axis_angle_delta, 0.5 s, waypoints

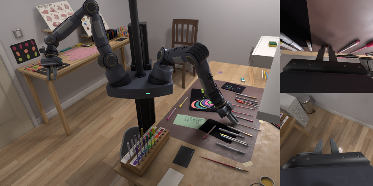R 313 -480 347, 60 2 -80, 3 -100 0, 24. L 345 585 16, 37 60 -71, -85 52 0, 14. Base. Camera 1304 171 820, -85 -12 -51, -8 99 -10

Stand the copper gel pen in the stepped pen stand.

right position: 0.0 0.0 0.0
left position: -0.1 0.0 0.0; rotation: 0.59 -0.81 -0.01 0.4; gripper: 0.0
base: 0.0 0.0 0.0
